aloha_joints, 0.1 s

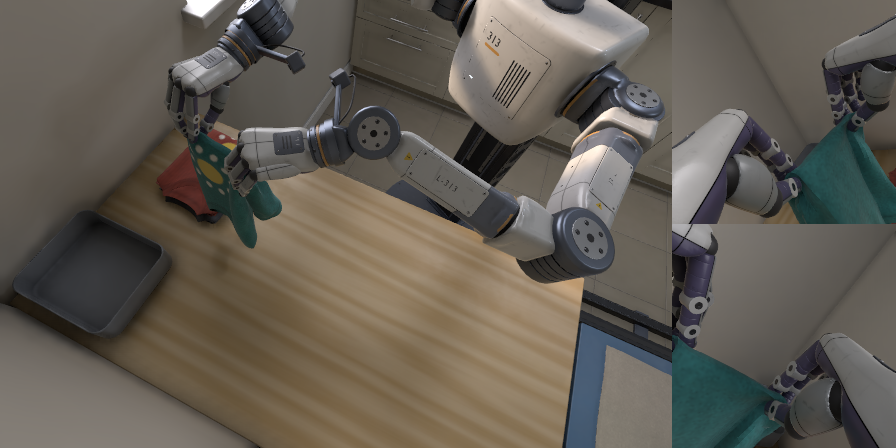R joints 102 42 -93 89 45 -40 61, 748 -152 1082, 55 17 -82, 80 17 57, 2, tips 19 33 125, 23 50 126, 5 49 126, -13 47 121, -28 49 109. L joints 90 22 -75 85 43 -48 58, 717 -40 1085, 45 -36 -82, -79 26 -55, 0, tips 16 -33 124, 19 -49 125, 6 -47 125, -12 -47 121, -28 -49 110. Torso joints 596. Base. Camera 805 302 1551, -31 -34 -89, -82 56 7
[1.578, 0.389, -1.316, 1.480, 0.743, -0.830, 1.011, 0.00, 0.016, -0.033, 0.124, 0.019, -0.049, 0.125, 0.006, -0.047, 0.125, -0.012, -0.047, 0.121, -0.028, -0.049, 0.110, 1.781, 0.734, -1.627, 1.559, 0.785, -0.699, 1.056, 0.02, 0.019, 0.033, 0.125, 0.023, 0.050, 0.126, 0.005, 0.049, 0.126, -0.013, 0.047, 0.121, -0.028, 0.049, 0.109, 0.596, 0.000, 0.000, 0.000]

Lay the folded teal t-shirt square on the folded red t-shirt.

[1.571, 0.283, -1.318, 1.387, 0.622, -0.860, 1.095, 0.00, 0.018, -0.058, 0.114, 0.019, -0.033, 0.118, 0.005, -0.040, 0.122, -0.012, -0.047, 0.121, -0.028, -0.050, 0.110, 1.776, 0.746, -1.650, 1.456, 0.842, -0.565, 0.946, 0.00, 0.018, 0.060, 0.114, 0.019, 0.034, 0.118, 0.005, 0.040, 0.121, -0.013, 0.048, 0.121, -0.028, 0.049, 0.109, 0.596, 0.000, 0.000, 0.000]
